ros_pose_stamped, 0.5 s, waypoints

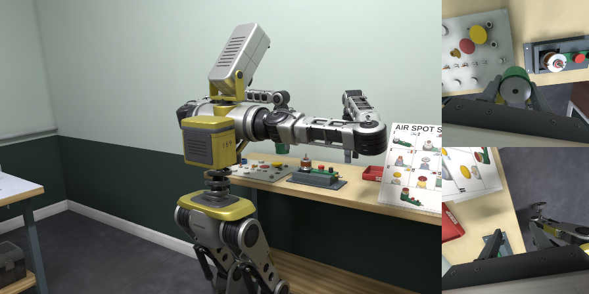R 277 -369 159, 0 0 -100, -100 -3 0, 58. L 364 -18 142, 0 0 -100, -29 -96 0, 57. Base. Camera -975 -908 536, 71 67 -23, 67 -74 -6
right_pose: {position: {x: 0.2769, y: -0.3687, z: 0.1588}, orientation: {x: -0.716, y: 0.698, z: 0.000, w: 0.000}}
right_gripper: {position: 0.0578}
left_pose: {position: {x: 0.3643, y: -0.0182, z: 0.1417}, orientation: {x: 0.989, y: -0.149, z: 0.002, w: 0.001}}
left_gripper: {position: 0.0569}
base: {forward: 0.0000, left: 0.0000, turn_left: 0.000}

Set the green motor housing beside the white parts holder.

right_pose: {position: {x: 0.2769, y: -0.3688, z: 0.1589}, orientation: {x: -0.716, y: 0.698, z: 0.000, w: 0.000}}
left_pose: {position: {x: 0.3512, y: 0.0412, z: 0.1150}, orientation: {x: 0.816, y: -0.578, z: -0.001, w: 0.002}}
left_gripper: {position: 0.0479}
base: {forward: 0.0001, left: 0.0001, turn_left: 0.000}
